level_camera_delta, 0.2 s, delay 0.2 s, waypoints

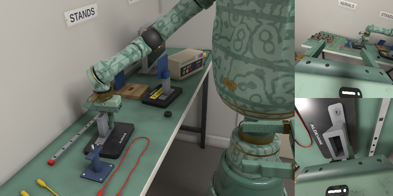R -181 532 797, 0 100 0, -97 0 24, 14. L 167 310 375, -94 12 32, 32 2 95, 110. Base. Camera 567, -3 47 88, 100 7 0

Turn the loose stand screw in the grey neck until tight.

R499500500500430500500 L500500500 B500500500
